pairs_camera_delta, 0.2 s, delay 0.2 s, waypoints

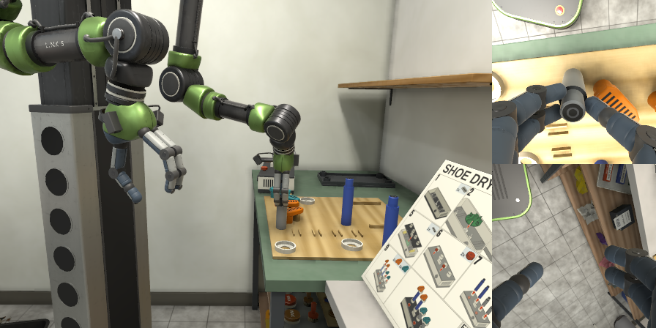R -152 40 565, 34 94 7, 88 -29 -37, 60, tips 0 -39 145, 12 38 146, -12 38 146. L 103 101 985, -1 98 21, 21 -20 96, 18, tips 0 19 145, 12 -16 147, -12 -17 146. Base. Camera 396, 1 -98 -21

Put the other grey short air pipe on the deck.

R: position x=+0 y=+0 z=+0 grip=-1 thumb thumb_x=+0 thumb_y=+0 thumb_z=+0 index index_x=+0 index_y=+0 index_z=+0 middle middle_x=+0 middle_y=+0 middle_z=+0 | L: position x=+0 y=-8 z=-2 rotation rx=-0.1 ry=-0.4 rz=-0.4 grip=-16 thumb thumb_x=+0 thumb_y=-4 thumb_z=-1 index index_x=+0 index_y=+4 index_z=-1 middle middle_x=+0 middle_y=+3 middle_z=-1 | base forward=+0 left=+1 turn_left=+0.0
